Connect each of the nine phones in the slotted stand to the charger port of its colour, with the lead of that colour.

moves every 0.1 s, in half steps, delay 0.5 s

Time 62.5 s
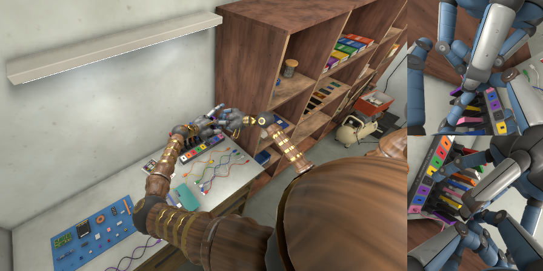C548 R513685451424545546490421561000t500533616i510500676m501492651r490500676e625680336 L512691451564543564572495431006t500513662i615500677m500487661r384500677e457639304

R502498498
Lt500491493m498516487
Lt500497498m499506496
Lt500501500m500499500
Lt500501500
Lt500502499m500497500
Lt500502499m500497500
Lt500506500i506500497m500493501r495500497
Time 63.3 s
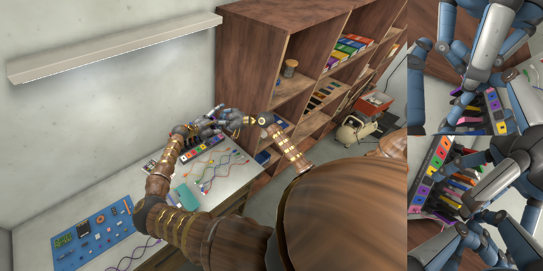C548 R513685451424545546490421561000t500533617i510500676m501492652r490500676e625680336 L512691451564543564572495431006t500513662i615500677m500487661r384500677e457639303

Lt500510501i516500491m500490501r483500491
Lt500508501i520500488r477500486
Li520500488m500495501r481500488
Li516500489r487500490
Li510500492r491500493
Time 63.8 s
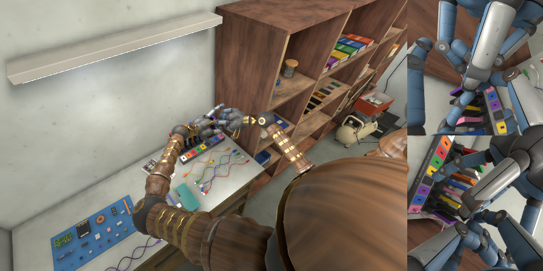C548 R513685451424545546490421561000t500533617i510500676m501492651r490500676e625680336 L511691451564543564572495431010t500515661i615500677m500485661r384500677e457639304

Li505500495r494500495
Li505500496r496500497
L500496496i503500497
L494490490
L485482481i505500496
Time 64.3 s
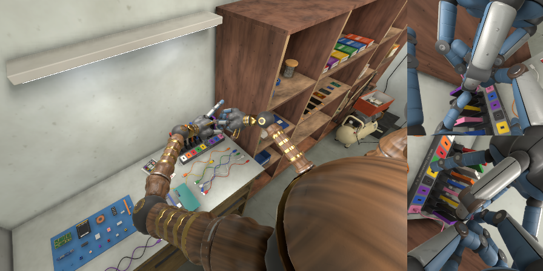C548 R513685451424545546490421561000t500533617i510500676m501492651r490500676e625680336 L512691451564543564572495431029t500524662i640500663m500476663r361500663e457639304

L473472471i505500496
L464468460500500502500i508500493e469482469
L452478454498500510500i504500496
R500498498 L440492451495500518500
R494502504504502496500 L432508447493498526500e451454466
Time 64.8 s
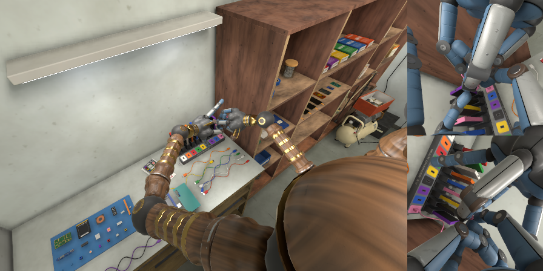C548 R513685451424545546490421561000t500532617i510500676m501492652r490500676e625680336 L511690450564543564572495431029t500524662i640500662m500476663r355500658e457639303

R485504511510504490500 L424518445491498532500e447440468
R477506519515508485500 L420522444490498536500e449436470
R471510525519510481500 L420524444490498536500e455436472
R467510527521512479500 L420526444490498536500e461438476
R467510527521512477500 L422524444490498536500e467442476
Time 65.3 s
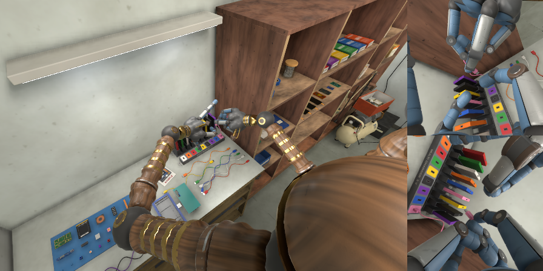C548 R513685451424545546490421561000t500533617i510500676m501492651r490500676e625680336 L499685439560549564573499432029t500525662i646500658m500476663r354500658e447633292

R465510528521512479500 L422524444490496538500e473450479
R465514532519510481500 L422524444490496538500e477456479
R458522536515508485500 L424526445490498536500e483466481
R452528544510506490500 L422526444490498536500e487474479
R448534550 L422526444490496536500e491482482
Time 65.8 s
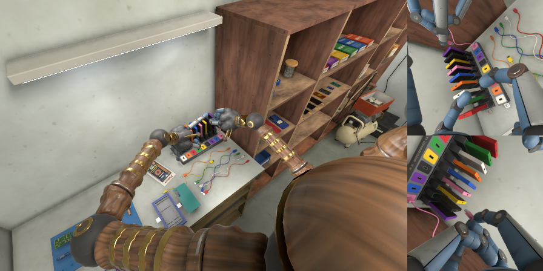C548 R506688457434548558482415550000t500533617i510500676m501492652r490500676e622679342 L476692424539570560572517433029t500525662i646500657m500476663r354500658e434617281

R448536550 L426524447490496536500e495490482
R460530542 L442520457491496530500e499498488
R473520529 L461514468493498522500e500502494
R487510513 L483506483e500500502
L498500494500498504500e500498508
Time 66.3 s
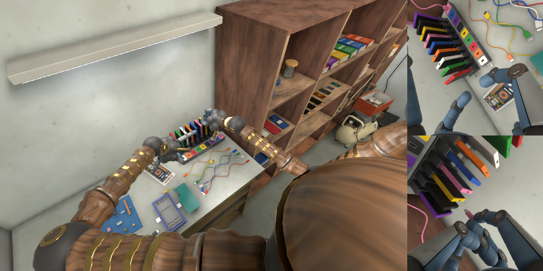C548 R494693468447547571472412538000t500533616i510500676m501492651r490500676e613677354 L453700408511583554565536433029t500525662i646500657m500476663r354500658e428606273

Le502502510
hold
R504500500
hold
R504500500 L504498502
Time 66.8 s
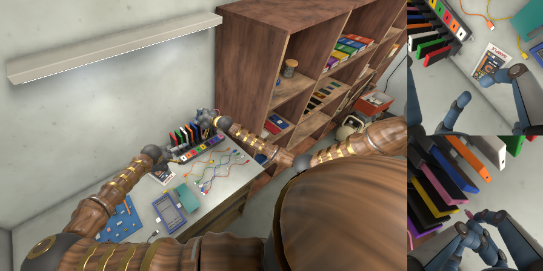C548 R483700477447547571472412537000t500533617i510500676m501492652r490500676e605672365 L437706398491587549557545431029t500525662i646500657m500476663r354500658e427605268

R504500500
hold
R504498500
L504498498
hold
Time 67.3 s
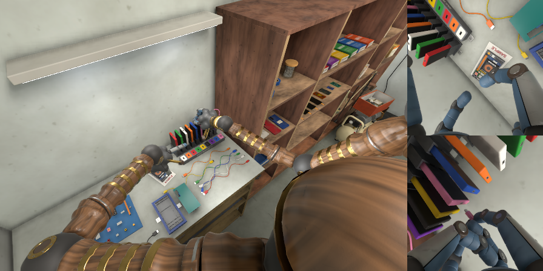C548 R484700477447547571472412537000t500533616i510500676m501492651r490500676e605672365 L437706398490586549557546432029t500525662i646500657m500476663r354500658e427605268

R502504500500504502500
R502514502502508508500
R500518500502506508500
R502516498
R504510500
R504510498
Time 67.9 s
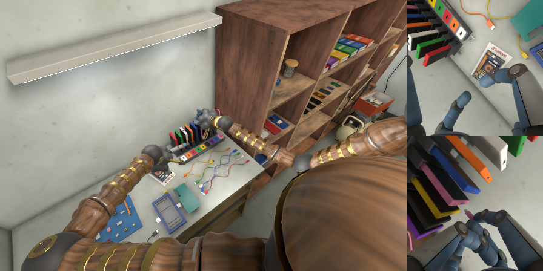C548 R484701477447547571472412538000t500533617i510500676m501492651r490500676e605672365 L438706398490586549557546432029t500525662i646500657m500476663r354500658e427605268

R504512498
R504514498
R504514498
hold
hold
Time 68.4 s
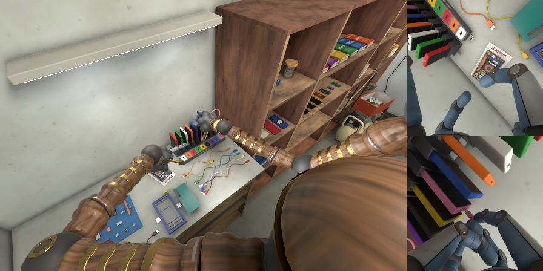C548 R483705478448544573477410538000t500532617i510500676m501492652r490500676e604673364 L437706398490586549557546432029t500525662i646500657m500476663r354500658e427605268

hold
R504500498
R504490498
R504482500
R504478500
